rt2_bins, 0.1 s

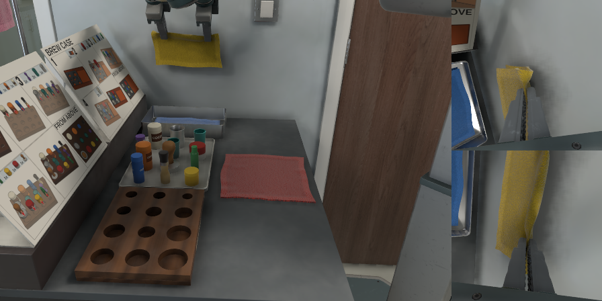R 784 59 319, 44 -42 -79, 59 -53 61, 5. L 892 175 324, 45 -42 -79, 58 -54 61, 5. Base. Camera -319 894 571, 68 -57 -46, -64 -77 1

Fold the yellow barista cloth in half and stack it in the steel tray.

0 128 128 128 128 128 128 249 128 128 127 128 128 128 251 128 128 128
